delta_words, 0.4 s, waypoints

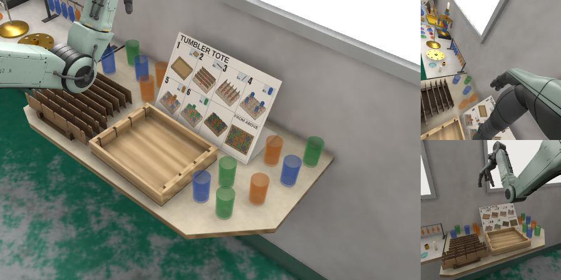R -189 653 1193, 0 100 0, 10 0 100, 115, tips 19 -13 147, 30 125 149, 8 126 150, -13 48 80. Base. Camera 1160, 3 72 70, 100 -3 0

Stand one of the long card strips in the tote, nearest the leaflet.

R near 1 tipaway 0t500500500i500500500m500500500r500500501 B523502583
